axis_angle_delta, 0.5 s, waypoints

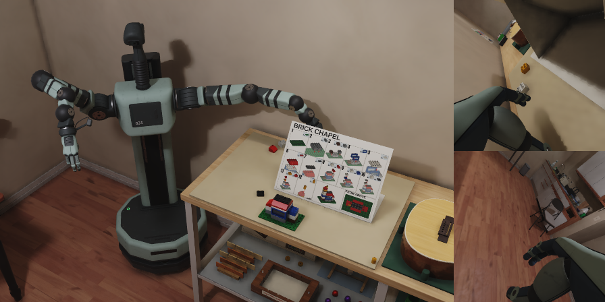R 512 -270 223, 0 -1 -100, 100 8 0, 46, tips 13 10 104, 20 68 106, 5 69 106, -8 34 55. L 424 777 66, 3 5 -100, -62 -78 -6, 81, tips 12 11 103, 20 -88 105, 5 -90 106, -8 -34 56. Base. Camera 2079 95 1335, -81 12 -58, 16 99 -2

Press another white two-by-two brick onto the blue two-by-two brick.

right position: 0.0 0.0 0.0; rotation: 0.84 -0.54 -0.05 0.1; gripper: 4.6; thumb: 0.0 0.0 0.0; index: 0.0 0.0 0.0; middle: 0.0 0.0 0.0; ring: 0.0 0.0 0.0
left position: 0.0 0.0 0.0; rotation: 0.80 -0.57 0.20 0.1; thumb: 0.0 -0.1 0.0; index: 0.0 -0.1 0.0; middle: 0.0 0.0 0.0; ring: 0.0 0.0 0.0
base: 6.9 8.5 0.6
